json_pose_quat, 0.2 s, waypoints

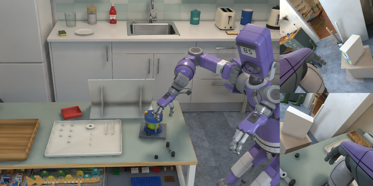R 483 -201 184, 0 -1 -100, 97 25 0, 73, tips 15 3 124, 23 91 125, 6 91 125, -10 40 66. L 361 385 397, 0 0 -100, -94 -34 0, 96, tips 15 12 123, 21 -106 124, 4 -106 125, -13 -107 122. Base. Camera 1018 1305 1169, -22 -86 -47, -97 24 2
{"right": {"position": [0.483, -0.201, 0.184], "rotation": [0.005, 0.612, 0.791, -0.002], "gripper": 0.073, "thumb": [0.015, 0.003, 0.124], "index": [0.023, 0.091, 0.125], "middle": [0.006, 0.091, 0.125], "ring": [-0.010, 0.040, 0.066]}, "left": {"position": [0.361, 0.385, 0.397], "rotation": [0.001, -0.819, 0.573, 0.000], "gripper": 0.096, "thumb": [0.015, 0.012, 0.123], "index": [0.021, -0.106, 0.124], "middle": [0.004, -0.106, 0.125], "ring": [-0.013, -0.107, 0.122]}, "base": [0.000, 0.000, 0.000]}

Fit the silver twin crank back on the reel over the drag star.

{"right": {"position": [0.473, -0.166, 0.147], "rotation": [0.000, 0.667, 0.745, 0.000], "ring": [-0.010, 0.041, 0.066]}, "left": {"position": [0.362, 0.385, 0.397], "rotation": [0.001, -0.819, 0.573, -0.001]}}
